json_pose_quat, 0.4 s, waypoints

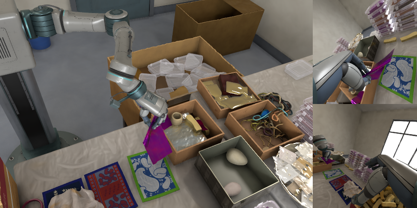R 518 -70 342, 17 56 -81, 85 33 41, 93, tips 15 -10 122, 21 103 119, 4 105 123, -13 105 119, -28 101 98. L 625 419 175, 3 7 -100, -71 -70 -6, 0, tips 16 -32 120, 21 -46 118, 4 -45 122, -12 -47 119, -28 -61 108. Camera 1087 131 844, -59 37 -72, 47 88 6
{"right": {"position": [0.518, -0.070, 0.342], "rotation": [0.075, -0.496, -0.812, -0.299], "gripper": 0.093, "thumb": [0.015, -0.010, 0.122], "index": [0.021, 0.103, 0.119], "middle": [0.004, 0.105, 0.123], "ring": [-0.013, 0.105, 0.119], "little": [-0.028, 0.101, 0.098]}, "left": {"position": [0.625, 0.419, 0.175], "rotation": [0.035, -0.923, 0.383, 0.000], "gripper": 0.000, "thumb": [0.016, -0.032, 0.120], "index": [0.021, -0.046, 0.118], "middle": [0.004, -0.045, 0.122], "ring": [-0.012, -0.047, 0.119], "little": [-0.028, -0.061, 0.108]}}

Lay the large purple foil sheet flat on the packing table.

{"left": {"position": [0.634, 0.291, 0.098], "rotation": [-0.008, -0.922, 0.387, 0.016], "thumb": [0.016, -0.035, 0.119], "index": [0.021, -0.044, 0.117], "middle": [0.004, -0.045, 0.121]}}
